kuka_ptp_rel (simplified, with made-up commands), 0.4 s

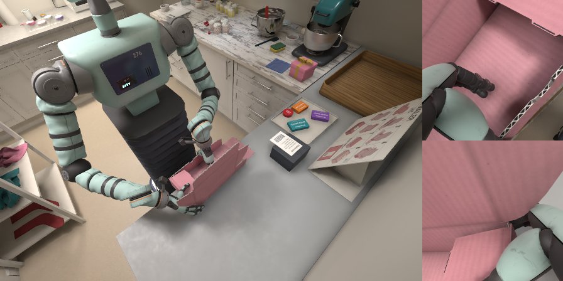R joints 17 27 -27 93 70 -57 73, 457 -77 955, -12 85 -51, 93 -9 -36, 81, tips 13 -7 103, 18 89 104, 4 89 105. L joints 21 12 -38 106 59 -126 89, 350 56 933, -39 -2 -92, -92 5 39, 76, tips 13 4 103, 18 -85 106, 4 -85 105. Torso joints 401. Base. Camera 748 -173 1676, -50 35 -79, 64 76 -7

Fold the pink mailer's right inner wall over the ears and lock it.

R: PTP_REL {A1 -0.20, A2 0.17, A3 0.08, A4 0.63, A5 -0.13, A6 -0.19, A7 0.38}
L: PTP_REL {A1 2.37, A2 1.18, A3 -0.41, A4 5.63, A5 8.61, A6 -9.32, A7 8.70}
L: GRIP(80.6)
L: SET_thumb({thumb_x -1.2, thumb_y 2.8, thumb_z -0.9})
L: SET_index({index_x -0.3, index_y -2.3, index_z 0.2})
L: SET_middle({middle_x -1.1, middle_y -5.2, middle_z -1.8})
SET_torso({t1 -1.0})
